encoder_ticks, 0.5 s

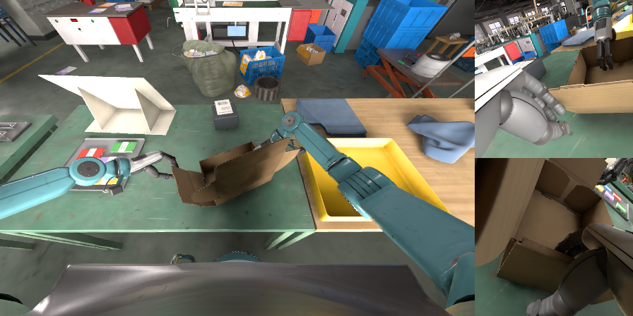R joints 51 15 -43 61 74 -85 -72, 483 -96 821, -12 -3 -99, -16 99 -1, 73, tips 15 3 124, 21 90 125, 1 93 126. L joints 35 73 -61 110 113 -18 -27, 417 229 888, -1 -49 -87, -84 48 -26, 10, tips 16 -34 124, 21 -59 125, 4 -59 125. Torso joints 332. Base. Head 0 54. Camera 131 0 1377, 58 0 -81, 0 -100 0
2624,2218,1564,2739,2895,1076,1234,73,15,3,124,21,90,125,1,93,126,2449,2879,1357,3305,3328,1844,1745,10,16,-34,124,21,-59,125,4,-59,125,332,0,0,2048,2049,2667

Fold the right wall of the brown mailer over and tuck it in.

2672,2170,1523,2643,2869,1054,1164,72,15,3,124,21,90,125,3,92,126,2425,2848,1402,3293,3426,1824,1706,10,16,-34,124,20,-60,125,4,-59,125,331,0,0,2048,2048,2667
